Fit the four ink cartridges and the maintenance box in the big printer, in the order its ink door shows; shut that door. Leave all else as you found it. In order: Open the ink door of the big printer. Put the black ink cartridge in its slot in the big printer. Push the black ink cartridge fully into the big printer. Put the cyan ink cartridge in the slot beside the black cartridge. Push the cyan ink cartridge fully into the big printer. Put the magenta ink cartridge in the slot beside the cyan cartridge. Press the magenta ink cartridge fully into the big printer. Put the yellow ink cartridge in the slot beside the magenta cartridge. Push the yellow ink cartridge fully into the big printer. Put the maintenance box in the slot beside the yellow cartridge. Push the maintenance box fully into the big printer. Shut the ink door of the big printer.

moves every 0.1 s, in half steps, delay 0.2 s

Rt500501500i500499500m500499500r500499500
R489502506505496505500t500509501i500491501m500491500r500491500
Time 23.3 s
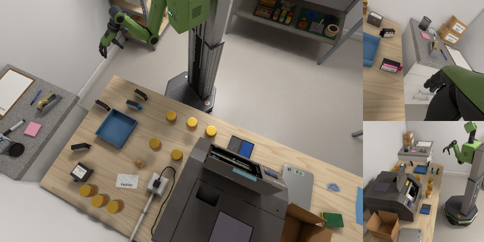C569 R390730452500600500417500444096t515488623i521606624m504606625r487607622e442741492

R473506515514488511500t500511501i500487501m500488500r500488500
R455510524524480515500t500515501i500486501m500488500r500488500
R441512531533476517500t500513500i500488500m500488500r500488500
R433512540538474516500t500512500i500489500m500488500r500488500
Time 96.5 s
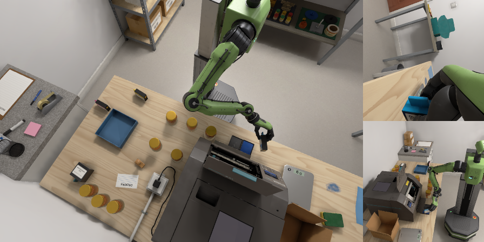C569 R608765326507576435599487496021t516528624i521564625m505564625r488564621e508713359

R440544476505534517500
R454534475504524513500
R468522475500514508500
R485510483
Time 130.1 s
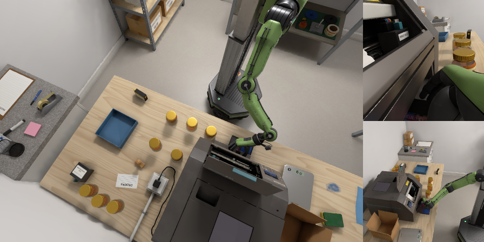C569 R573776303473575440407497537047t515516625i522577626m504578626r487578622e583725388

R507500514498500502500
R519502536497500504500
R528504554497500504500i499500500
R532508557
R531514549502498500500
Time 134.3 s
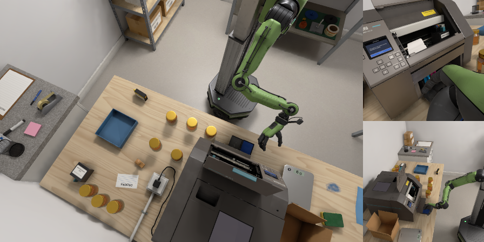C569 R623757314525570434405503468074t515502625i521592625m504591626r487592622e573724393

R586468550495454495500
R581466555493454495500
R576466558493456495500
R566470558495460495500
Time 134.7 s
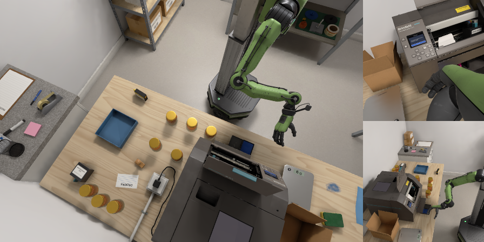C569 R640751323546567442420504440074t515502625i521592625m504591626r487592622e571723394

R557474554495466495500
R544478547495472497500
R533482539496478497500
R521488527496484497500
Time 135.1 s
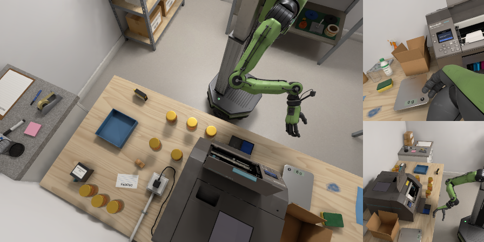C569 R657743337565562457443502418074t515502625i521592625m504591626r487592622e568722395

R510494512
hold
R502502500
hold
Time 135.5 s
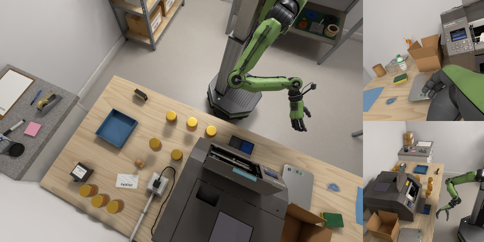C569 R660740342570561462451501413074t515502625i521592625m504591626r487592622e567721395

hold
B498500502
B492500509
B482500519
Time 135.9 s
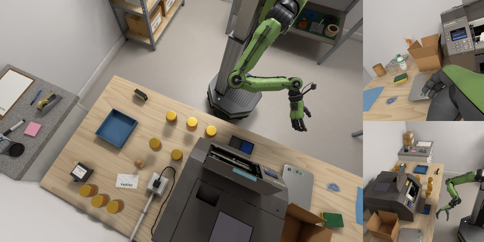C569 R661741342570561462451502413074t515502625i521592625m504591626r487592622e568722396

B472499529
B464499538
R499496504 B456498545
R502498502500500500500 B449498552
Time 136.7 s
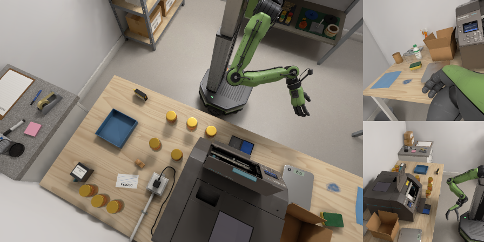C569 R668741371576561479473501404074t515502625i521592625m504591626r487592622e565722402

B430495572
B431495572
B433495569
B436496565
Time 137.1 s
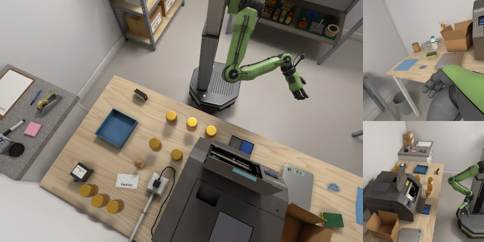C569 R669740399579561497495501400074t515502625i521592625m504591626r487592622e561722407

B439496562
B444497558
B451497551
R502502498 B458498543
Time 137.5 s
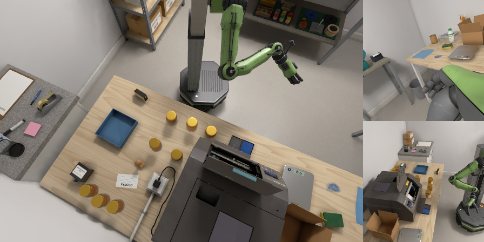C569 R664740421579561510512501401074t515502625i521592625m504591626r487592622e557722410

B466498534
B475499525
R500502500 B484499516
R500502498
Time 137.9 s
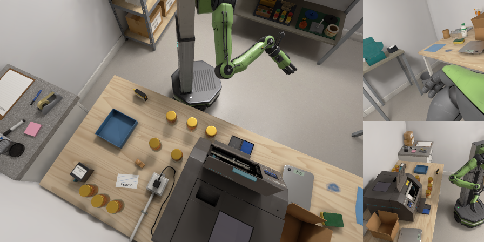C569 R657740438576561522527501404074t515502625i521592625m504591626r487592622e553722412

B497499499
B495499491
B490499483
B486499473
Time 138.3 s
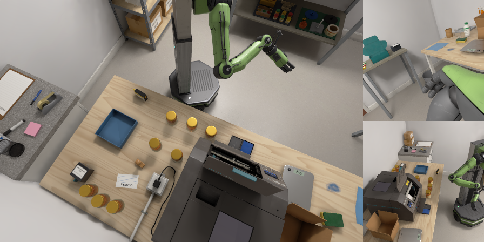C569 R655741439576561523528501404074t515502625i521592625m504591626r487592622e550721410

R494498499 B482500463
B478500453
B475501446
R498498500 B471501438
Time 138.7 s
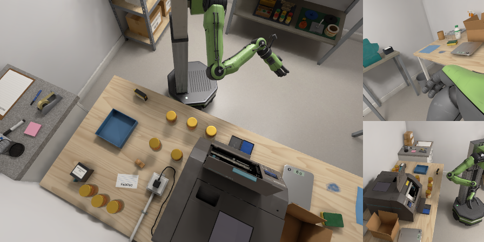C569 R644741429577561518521501402074t515502625i521592625m504591626r487592622e538721408

R496498499 B468502431
B465502426
B463503421
B461503417
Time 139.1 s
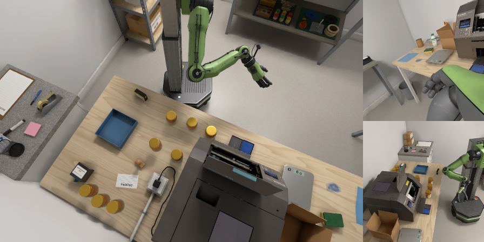C569 R615741409579561505505501400074t515502625i521592625m504591626r487592622e508720405

R498498500500502500500 B459504415
B458504414
B457504413
B457504414
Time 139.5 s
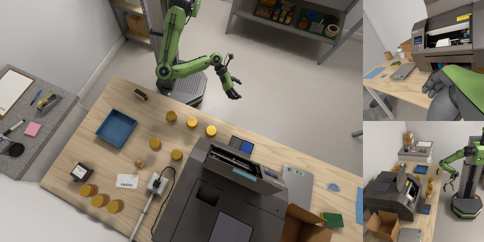C569 R564741387578561484478502402074t515502625i521592625m504591626r487592622e453720413

R502498502 B457504415
B458504416
B459504419
B460504423
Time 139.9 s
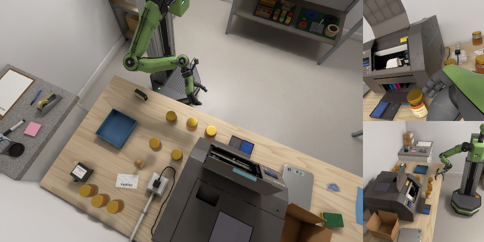C569 R517741380572561467457502410074t515502625i521592625m504591626r487592622e420720427

B462504427
B464504432
B467503438
B470503445
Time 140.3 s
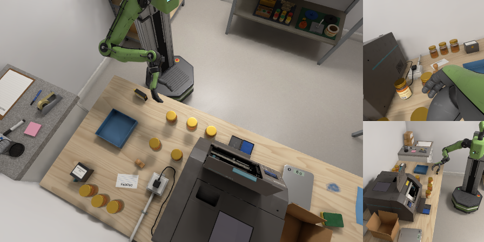C569 R466741384562561451437502422074t515502625i521592625m504591626r487592622e383721452

R504500499 B473503451
B477502457
B481502466
B485502471
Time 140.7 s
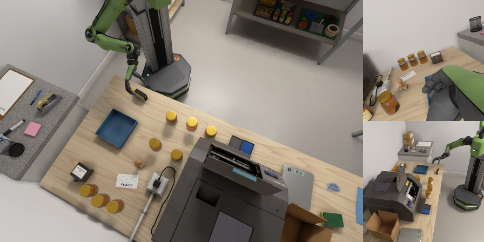C569 R425741397551561440423502436074t515502625i521592625m504591626r487592622e357721482

R504500499 B488502478
R502500498500498500500 B493502486
R502500498 B497502494
hold
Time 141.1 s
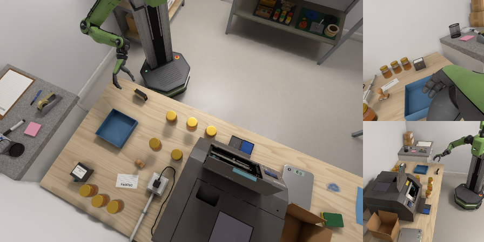C569 R410740404547561436418502442074t515502625i521592625m504591626r487592622e349721493

hold
hold
hold
R498518510503488507500 B500500500
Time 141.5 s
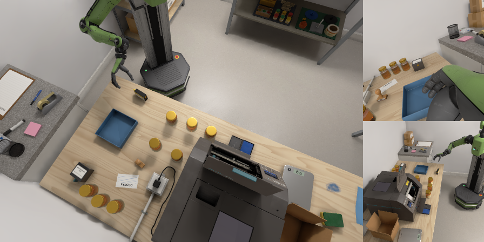C569 R410741404547561436418501442074t515502625i521592625m504591626r487592622e349721493

R498540520506476511500
R498556532509468514500
R500564541511464514500
R504570540514464513500
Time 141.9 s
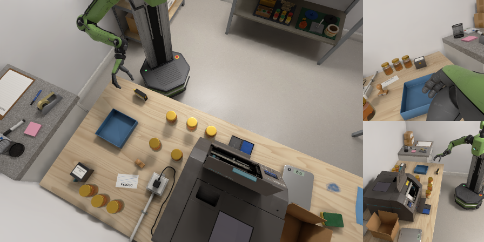C569 R410745407549564441424499435074t515502625i521592625m504591626r487592622e345716494

R504568533511470508500
R507558518505484503500
R512546502500494500500
R519536496498498498500
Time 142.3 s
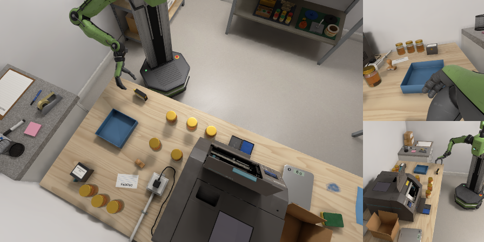C569 R411761415556573461443499418074t515502625i521592625m504591626r487592622e341712500

R520528494
R513516496
hold
hold
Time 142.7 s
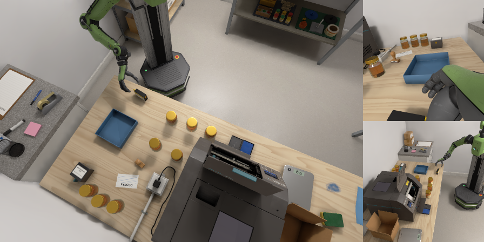C569 R414768415557572461445499417074t515502625i521592625m504591626r487592622e348726506

hold
R505522493500502500500t500503500i500496500m500496500r500496500
R513542486502502500500t500511500i500488500m500488500r500488500
R519546485502502502500i500488500r500488500
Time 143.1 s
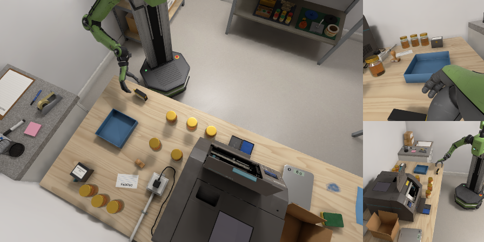C569 R415769415557572461445499417074t515502625i521592625m504591626r487592622e348726506

R519540485t500510500i500495500m500495500r500495500
R519536487502500502500t500502500i500496500m500497500r500497500
R518530489502500502500t500502500r500498500
R514516493i500498500m500498500
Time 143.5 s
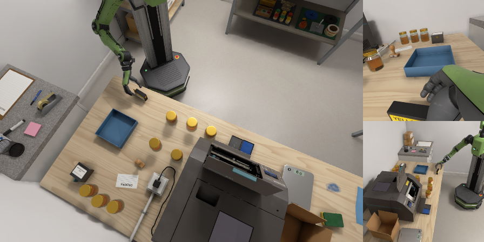C569 R418779411556573462444500417052t515513625i521581625m504580626r487581622e362740510

Rt501512498i500493499m500495498
R500500500500500500500t500503499i500497499m500498499
Rt500499500i500501500m500501500
Rt499501501i500498501m500497501r500496500
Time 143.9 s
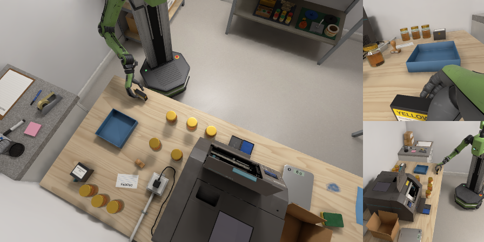C569 R421782410556574462444500417046t515516624i521577625m504577625r487579622e365743510

Rt500510501i500489501m500489501r500488500
Rt500512500i500488500m500488500r500488500
Rt500512500i500486500m500487500r500487500
Rt500510500i500493500m500494500r500489500
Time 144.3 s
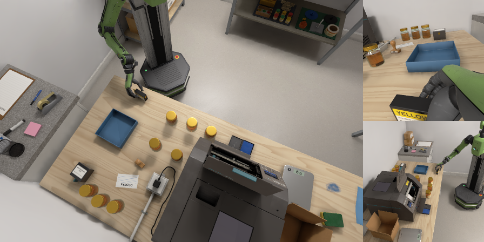C569 R421782410556574462444500417036t515521625i521572626m504573626r487574622e365743510

Rt500506498i500496499m500498499r500494500
Rt502520493i500492496m501497497r500497499
Rt502531487i499485494m501494496r501496498
R500496500t502532487i499483494m501493497r501495498
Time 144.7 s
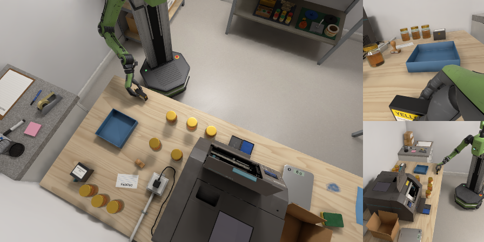C569 R420782410556574462444500417023t515526626i521564627m504564626r487562623e365743510

R500472500498500500500t501532488i499480493m500490497
R500446500496502501500t501531488
R495424497494504501500
R487412491493510503500
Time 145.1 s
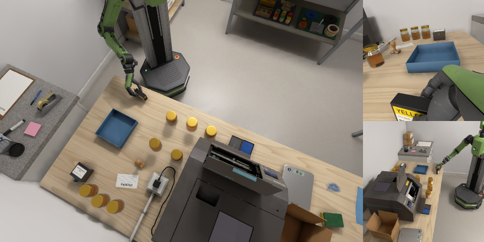C569 R420778410555574462444499417021t517529624i521565626m504564625r487563622e362741508

R465416481497522504500
R443426470499536504500
R427442465502544502500
R421452466502550502500
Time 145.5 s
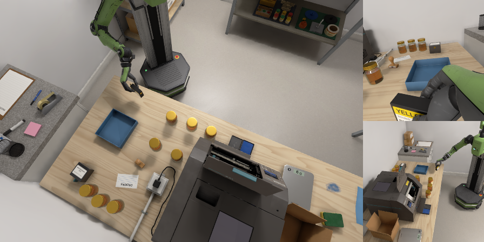C569 R415760407548574453434495425021t517528624i521565626m504564626r487562622e355731500

R418452470500552502500
R417448475497552504500
R420446484495550503500t500531487m501491496
R422444491494548501500
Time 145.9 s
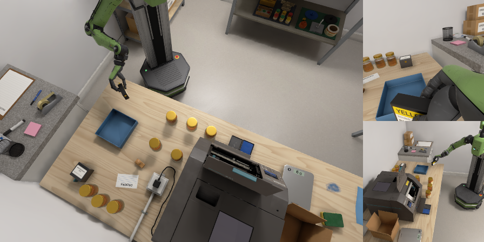C569 R399751400530574440414494449021t517528624i521565626m504564626r487562622e354727493

R431448497492544500500
R442454503492538500500
R454462505494530501500
R466470506496522501500t499531488
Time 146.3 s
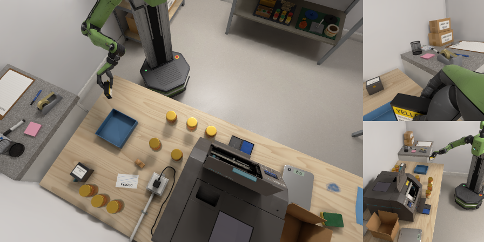C569 R383740397507572431402492482021t517528624i521565626m504564625r487562622e353721486

R481482502498514502500
hold
hold
hold
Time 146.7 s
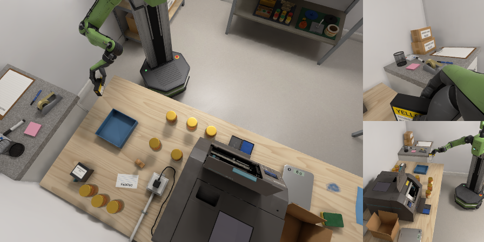C569 R375733398494569428400491500021t516528624i521565626m504564625r487562622e352718484

B501500502
B503500508
R502500500 B506500516
B510500525
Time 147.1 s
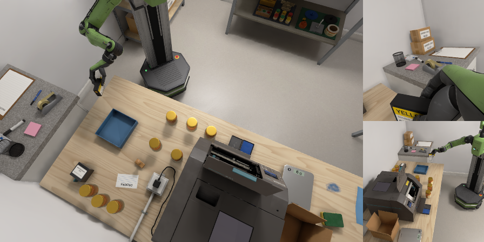C569 R375733398494569428400491500021t516528624i521565626m504564625r487562622e352718483

R504500499500500500500 B514500533
B517501540
B519501547
Rt498531488m500492497 B522501553
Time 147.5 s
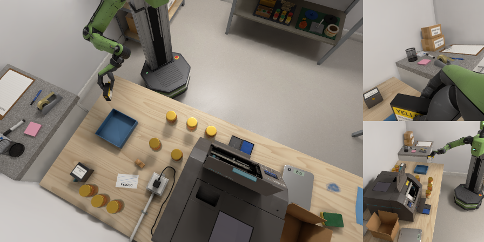C569 R395733387502569428401491489021t516528624i521565626m504564625r487562622e364718469

R502498500 B525501559
B527502565
B528502571
B530502574
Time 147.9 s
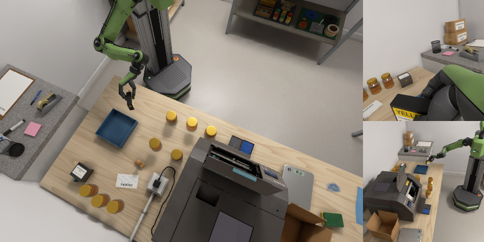C569 R433733372515569429404492472021t515528624i521564626m504564625r487563622e388718447

R502498502 B532502576
R502498502498498500500 B533502580
R504500501 B533503582
R502498500500500500500 B533503583
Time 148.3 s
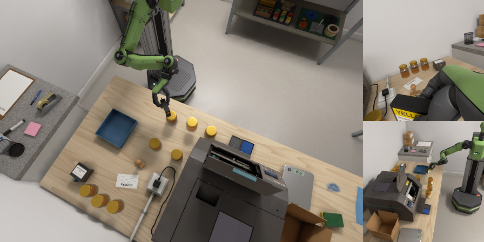C569 R484733363531569435414491450021t515528624i521564626m504564625r487563622e422718426

R502498502 B533503581
B532503579
B531503578
B530503574
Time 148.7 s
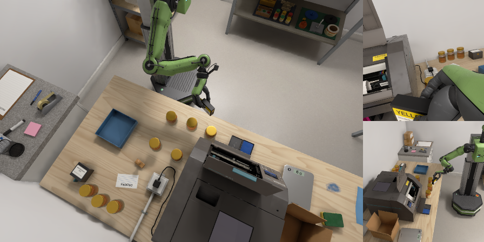C569 R541733368546569445429492430021t515528624i521564626m504564625r487563622e465718413

B529502570
B527502565
B524502561
R498498502 B522502555
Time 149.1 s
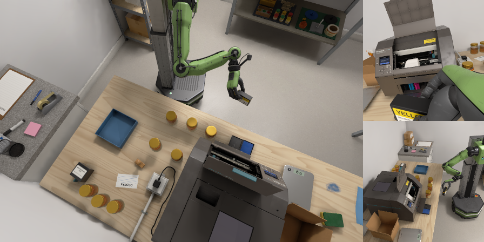C569 R587733383557569456446491416021t515528624i521564626m504564625r487563622e503718411

Ri500481493r501494497 B519502548
B517502540
B513501533
R498498500i499482493r500495498 B510501525
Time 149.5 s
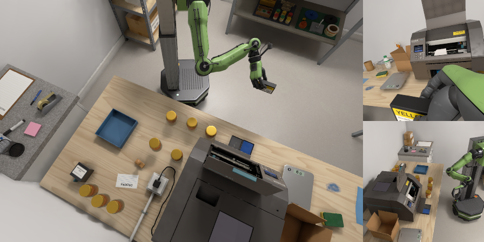C569 R614733398563569464458491410021t515528624i521564626m504564625r487563622e524718413

R496498499 B507501518
R496498499 B503501510
B503501502
B508501495
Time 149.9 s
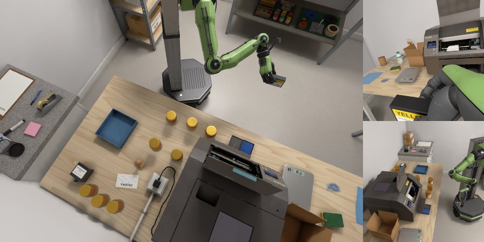C569 R626733406565569468464491407021t514528624i522564625m504564625r487564622e538717416

B517501486
B526500474
R504502501 B534500462
R500502498500502500500 B542499454
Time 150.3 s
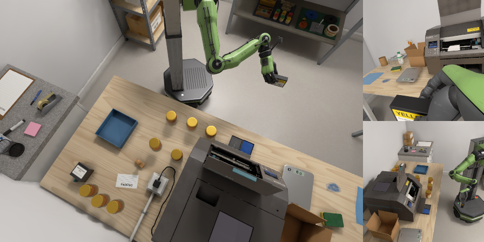C569 R629733404564569467462491408021t514528625i522564625m504564625r487564622e542717416

R498500498t501531488r501495498 B548498447
B554497440
B560496437
B565495435
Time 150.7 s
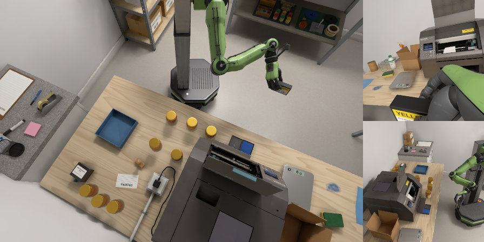C569 R632733390559569458449491414021t514528624i522564625m504564625r487564621e547717413

B568494433
B569494433
R498500500 B571494434
B571494436
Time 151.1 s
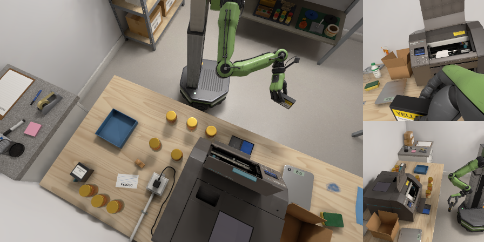C569 R633733369550569448434491425021t514528624i522564625m504564625r487564621e554717408

Rt502531488 B570494438
B567494441
B564495446
B560495451
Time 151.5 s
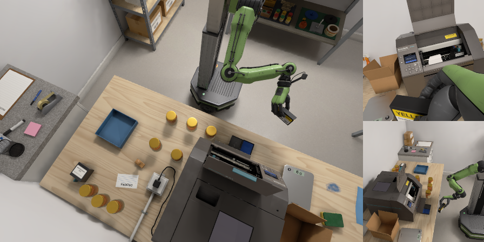C569 R630733350540569440422491438021t514528625i522564625m504564625r487564621e558717402

B554496455
B548496460
R498498502 B541497467
B534497474
